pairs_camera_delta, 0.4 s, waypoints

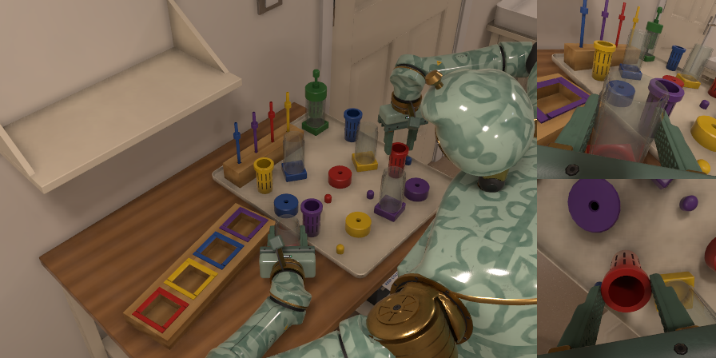R 324 -80 1477, 2 75 66, -96 19 -18, 48. L 41 115 1285, 2 -55 83, 100 -2 -4, 54. Base. Camera 1017, -4 -75 -66

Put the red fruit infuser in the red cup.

R: position x=-5 y=-15 z=-19 grip=-10 | L: position x=+0 y=+0 z=+1 grip=-10 | base forward=+0 left=+0 turn_left=+0.0
